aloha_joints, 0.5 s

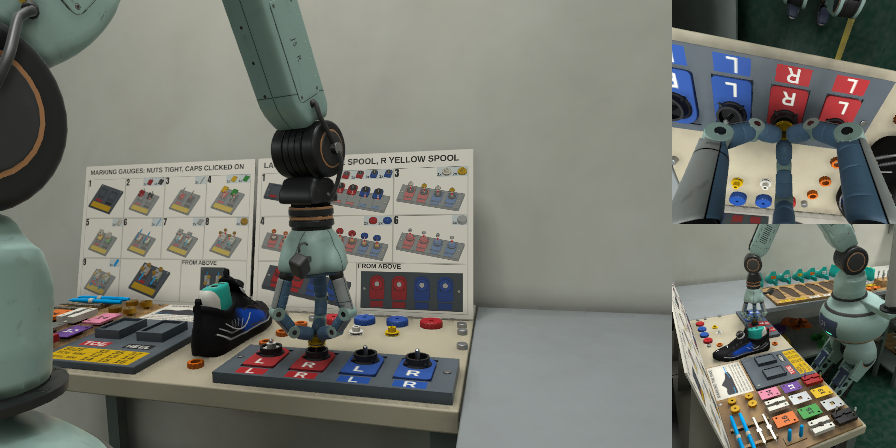R joints 13 26 121 4 25 -87, 384 -94 44, 0 0 -100, 34 94 0, 7, tips 0 -12 132, 10 6 132, -10 6 132. Torso joints 261. Base. Camera -264 -337 265, 95 31 -10, 30 -95 -4
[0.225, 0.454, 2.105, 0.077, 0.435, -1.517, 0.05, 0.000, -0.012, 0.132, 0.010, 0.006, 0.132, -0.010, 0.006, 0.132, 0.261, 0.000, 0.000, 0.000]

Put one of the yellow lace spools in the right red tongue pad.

[0.224, 0.484, 2.103, 0.081, 0.406, -1.521, 0.00, 0.000, -0.008, 0.130, 0.005, 0.003, 0.128, -0.003, 0.002, 0.128, 0.261, 0.000, 0.000, 0.000]
